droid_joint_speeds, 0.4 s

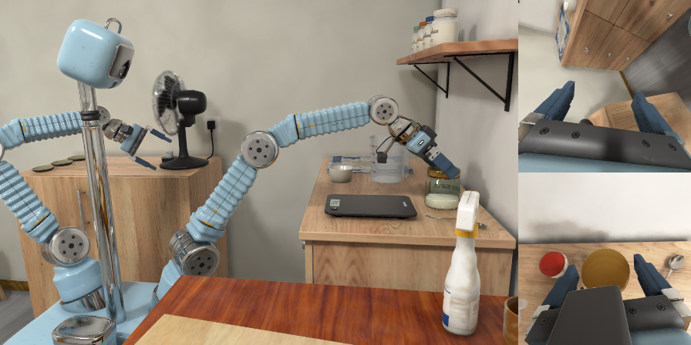R joints 46 11 -41 52 9 54 -4, 178 -857 104, 13 -71 -69, -98 -18 -1, 93. L joints -32 -20 8 119 13 43 65, 325 0 117, 40 -72 -57, -37 44 -82, 94. Torso joints 246. Camera -916 -621 341, 95 22 -22, 21 -98 -4

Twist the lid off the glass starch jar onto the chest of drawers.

[0.03, 0.02, 0.00, -0.02, 0.03, 0.00, -0.01, 0.01, 0.00, 0.00, 0.00, 0.00, 0.00, 0.00, 0.00, 0.00, 0.000]
